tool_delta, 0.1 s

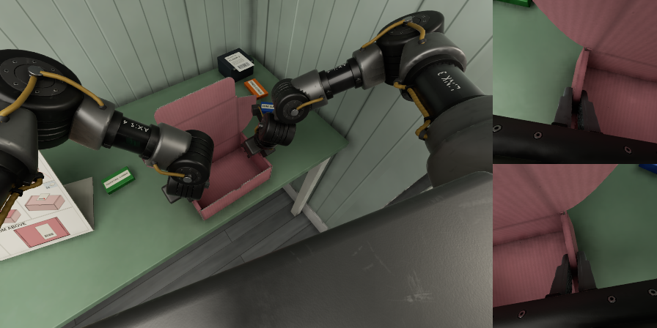R 19 624 452, -26 89 37, 81 0 58, 9. L -181 624 310, -27 89 37, 82 0 58, 10. Base. Head -20 58. Camera 686, 0 85 53, 100 0 0

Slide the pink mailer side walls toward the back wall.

R500500500500500500497 L500500500500500500497 B500500500 E501500
